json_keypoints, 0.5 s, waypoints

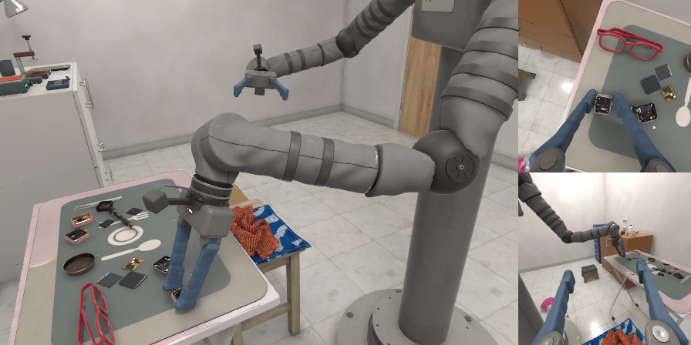R 504 -135 908, -9 99 -7, 99 10 13, 124. L 602 445 722, 34 28 -90, 64 -77 0, 35. Camera 417 857 1128, 10 -90 -43, -100 -8 -6
{"right": {"points": [514.0, -254.7, 916.9, 432.5, -142.4, 898.7, 574.6, -128.6, 917.9]}, "left": {"points": [561.7, 411.3, 829.3, 619.6, 424.4, 721.4, 584.5, 466.3, 721.6]}}

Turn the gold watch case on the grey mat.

{"left": {"points": [561.7, 411.3, 837.2, 617.6, 426.7, 729.4, 586.4, 464.0, 729.5]}}
